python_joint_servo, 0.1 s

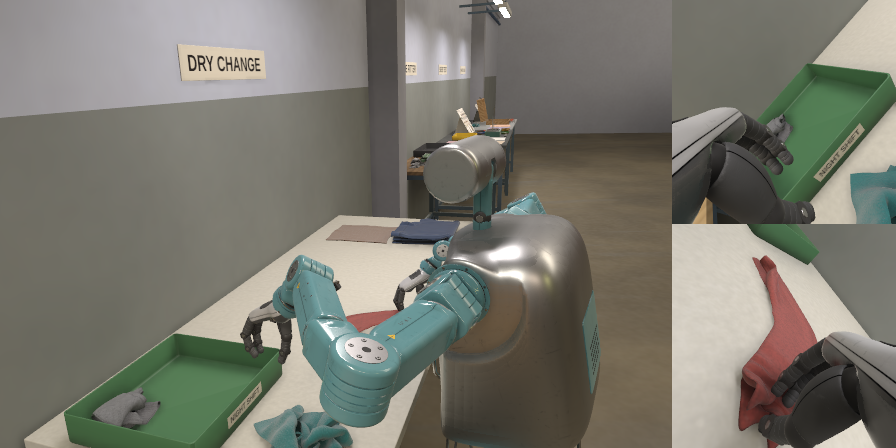R joints 39 91 -58 114 99 -24 -29, 422 -372 816, 6 5 -100, 77 63 7, 20, tips 16 28 124, 21 64 125, 4 63 125. L joints 58 94 -34 141 71 -69 53, 417 337 1021, 8 -1 -100, -100 0 -8, 43, tips 15 -18 124, 21 -75 125, 4 -76 126. Torso joints 248. Base. Camera -203 1063 1539, 51 -82 -26, -86 -51 -5
right.servo_j([0.681, 1.580, -1.014, 1.985, 1.725, -0.423, -0.511])
right.gripper.move(0.020)
right.move_thumb(0.016, 0.028, 0.124)
right.move_index(0.021, 0.064, 0.125)
right.move_middle(0.004, 0.063, 0.125)
left.servo_j([1.014, 1.643, -0.589, 2.459, 1.234, -1.212, 0.924])
left.gripper.move(0.043)
left.move_thumb(0.015, -0.018, 0.124)
left.move_index(0.021, -0.075, 0.125)
left.move_middle(0.004, -0.076, 0.126)
torso.move(0.248)
base.move(0.000, 0.000, 0.000)

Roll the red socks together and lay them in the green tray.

right.servo_j([0.680, 1.574, -1.015, 1.982, 1.717, -0.423, -0.506])
right.gripper.move(0.013)
right.move_thumb(0.016, 0.033, 0.124)
right.move_index(0.021, 0.060, 0.125)
right.move_middle(0.004, 0.060, 0.125)
left.servo_j([1.015, 1.641, -0.587, 2.459, 1.234, -1.215, 0.925])
left.move_middle(0.004, -0.075, 0.125)
